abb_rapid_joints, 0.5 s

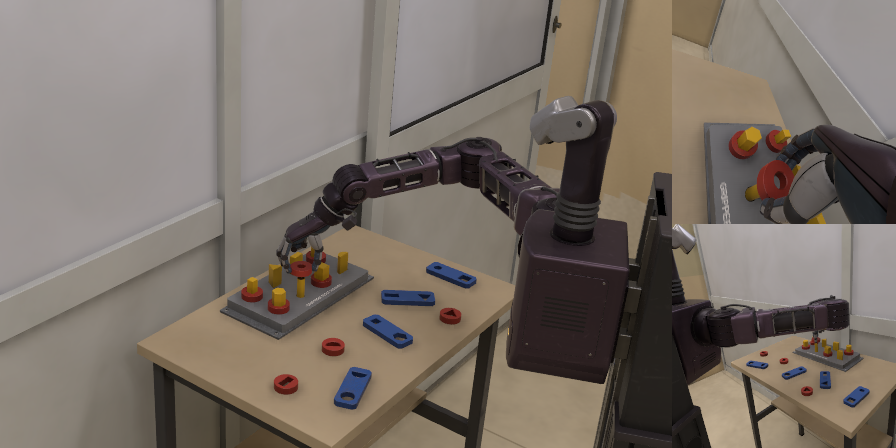R joints 91 63 -98 96 77 -48 21, 554 -272 95, -2 -1 -100, 96 29 -2, 38, tips 13 13 104, 20 64 105, 5 64 105, -9 36 47, -18 35 42. Torso joints 601. Base. Camera 111 1399 1051, 20 -87 -44, -97 -24 5
MoveAbsJ [90.9,63.2,-98.4,95.9,77.2,-48.1,21.1], vmax, fine, tool0;
g_MoveTo 38.1;
Set_thumb [12.6,13.5,104.5];
Set_index [19.9,63.9,105.5];
Set_middle [5.2,64.4,105.3];
Set_ring [-8.8,35.6,46.9];
Set_little [-18.3,34.9,42.4];
Set_torso [601.4];
Set_base [0.0,0.0,0.0];

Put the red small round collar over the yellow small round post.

MoveAbsJ [88.9,63.0,-98.8,95.9,74.9,-46.1,22.3], vmax, fine, tool0;
g_MoveTo 23.2;
Set_thumb [13.5,29.0,101.6];
Set_index [18.9,56.3,104.3];
Set_middle [5.1,55.8,103.3];
Set_ring [-9.0,35.8,46.7];
Set_little [-18.0,34.9,42.3];
